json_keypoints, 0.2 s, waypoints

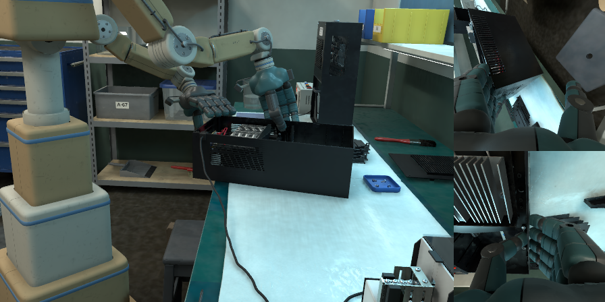R 614 -368 899, 18 -29 -94, 83 56 -2, 0, tips 0 -14 179, 43 9 183, 14 9 183, -14 9 183, -43 9 183. L 501 -154 849, -12 -80 -58, 10 57 -81, 156, tips 0 97 180, 43 -93 183, 14 -93 183, -14 -93 183, -43 -93 183. Camera -424 -1274 1225, 63 71 -30, 75 -66 2
{"right": {"points": [592.7, -333.4, 1012.1, 605.9, -374.1, 899.6, 622.5, -362.9, 899.3], "thumb": [0.0, -13.8, 179.1], "index": [42.7, 9.0, 182.6], "middle": [14.2, 9.0, 182.6], "ring": [-14.2, 9.0, 182.6], "little": [-42.7, 9.0, 182.6]}, "left": {"points": [515.7, -57.6, 919.3, 509.6, -103.3, 777.7, 492.2, -204.6, 921.1], "thumb": [0.0, 96.6, 180.2], "index": [42.7, -93.4, 183.4], "middle": [14.2, -93.4, 183.4], "ring": [-14.2, -93.4, 183.4], "little": [-42.7, -93.4, 183.4]}}

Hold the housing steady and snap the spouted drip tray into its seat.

{"right": {"points": [593.9, -331.4, 1011.4, 606.9, -371.9, 898.8, 623.6, -360.9, 898.5], "thumb": [0.0, 12.1, 165.5], "index": [42.7, -1.0, 178.2], "middle": [14.2, -2.0, 178.2], "ring": [-14.2, -0.2, 177.9], "little": [-42.7, -2.0, 178.2]}, "left": {"points": [517.4, -56.6, 914.8, 511.6, -102.1, 773.1, 494.1, -203.7, 916.2]}}
